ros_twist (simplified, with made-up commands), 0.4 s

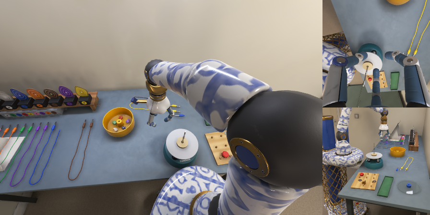R 320 293 246, -1 -1 -100, 97 -25 -1, 48, tips 0 -32 146, 28 16 146, -28 16 146. Base. Head 19 52. Camera 11 175 753, 58 20 -79, 32 -95 0

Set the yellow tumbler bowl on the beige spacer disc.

twist: {linear: {x: 0.025, y: 0.222, z: -0.081}, angular: {x: 0.00, y: 0.00, z: 0.00}}
gripper: {position: 0.048}
thumb: {thumb_x: 0.000, thumb_y: -0.003, thumb_z: 0.001}
index: {index_x: 0.002, index_y: 0.002, index_z: 0.002}
middle: {middle_x: 0.002, middle_y: 0.000, middle_z: 0.001}
cmd_vel: {linear: {x: 0.000, y: 0.000}, angular: {z: 0.000}}
head: {pan: 0.00, tilt: 0.00}
